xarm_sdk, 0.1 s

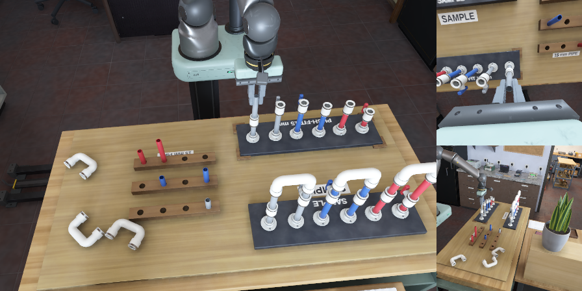R 473 141 193, 1 0 -100, 0 -100 0, 13. Base. Camera 1077 13 803, -60 2 -80, 8 100 -4
arm.set_servo_cartesian([473.4, 141.0, 192.7, -179.8, -0.7, 0.2])
arm.set_gripper_position(102)
base.move(0.0, 0.0, 0.0)

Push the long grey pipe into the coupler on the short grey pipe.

arm.set_servo_cartesian([473.5, 140.9, 196.7, -179.5, -0.1, 0.2])
arm.set_gripper_position(195)
base.move(0.0, -0.2, 0.0)
